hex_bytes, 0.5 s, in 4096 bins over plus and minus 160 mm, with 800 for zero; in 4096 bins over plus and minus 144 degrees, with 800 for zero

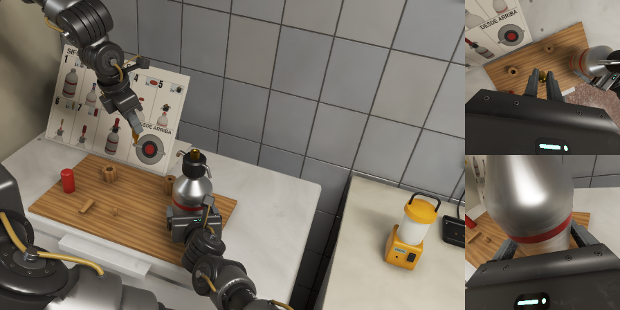R -25 766 814, -17 31 94, 98 0 18, 96. L -177 603 922, 29 94 19, 56 0 -83, 16. Base. Camera 842, 6 58 81, 99 -10 0

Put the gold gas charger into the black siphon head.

80080080080080080037DAC7C2152E7D77FE87CE7D800800800
